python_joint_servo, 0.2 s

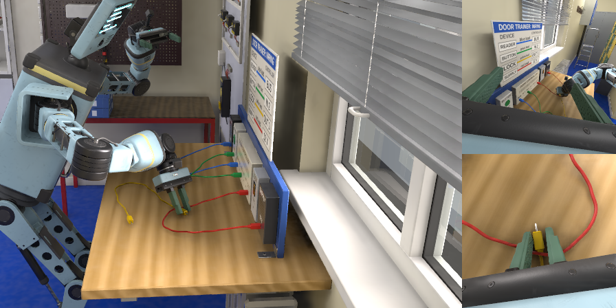R joints 108 67 -96 126 -132 96 113, 463 -393 17, 33 -46 -83, -79 -61 2, 22. L joints 93 50 -14 132 -88 60 12, 402 139 444, 48 -87 -7, -87 -47 -15, 110. Torso joints 415. Base. Camera 422 -1914 764, 11 93 -35, 99 -11 4
right.servo_j([1.880, 1.164, -1.678, 2.197, -2.300, 1.669, 1.980])
right.gripper.move(0.022)
left.servo_j([1.623, 0.867, -0.251, 2.306, -1.530, 1.047, 0.202])
left.gripper.move(0.110)
torso.move(0.415)
base.move(0.000, 0.000, 0.000)

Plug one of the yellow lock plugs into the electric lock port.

right.servo_j([1.881, 1.164, -1.678, 2.197, -2.299, 1.669, 1.979])
right.gripper.move(0.000)
